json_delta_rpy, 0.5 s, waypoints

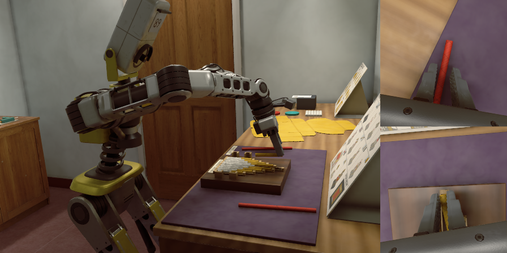R 553 67 105, 34 7 -94, 21 -98 1, 12. L 482 387 46, 33 10 -94, 29 -96 0, 21. Base. Camera 775 -1024 457, -42 88 -23, 90 42 -6

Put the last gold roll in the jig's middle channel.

{"right": {"position": {"x": -4.0, "y": 2.6, "z": -31.1}, "rotation": {"roll": 0.4, "pitch": 0.3, "yaw": -9.6}, "grip": 0.09}, "left": {"position": {"x": 0.0, "y": 0.1, "z": 0.0}}}
